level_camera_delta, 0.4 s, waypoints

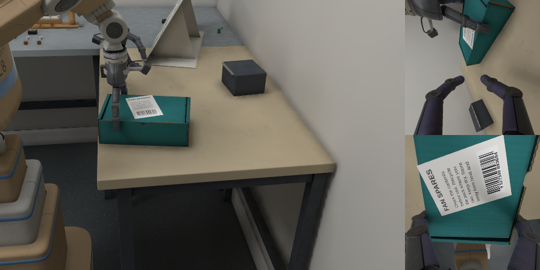R -193 578 1056, 4 100 1, 2 1 -100, 126, tips 0 -84 140, 0 82 141. L -161 508 1247, 63 42 -66, -29 91 31, 30, tips 0 24 146, 0 -23 147. Base. Camera 636, 2 52 85, 100 -5 0

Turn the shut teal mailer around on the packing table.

R509500479501464493500t500507503i500490505 Lt500501499i500500500 B500500500
